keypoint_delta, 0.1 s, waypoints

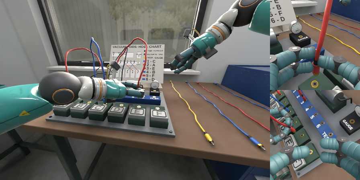R 144 68 355, -66 72 20, 57 31 76, 14, tips 0 -16 129, 12 15 131, -12 15 130. L 16 137 326, 73 27 62, 65 -2 -76, 2, tips 0 12 129, 12 -6 133, -12 -9 130. Base. Head 0 23. Camera 251, 0 39 92, 100 0 0

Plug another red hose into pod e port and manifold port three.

R530489500508510485517517486t500500500i500500500m500500500 L504520503498501503504501496t500489493i500511493m500509495 B501500500
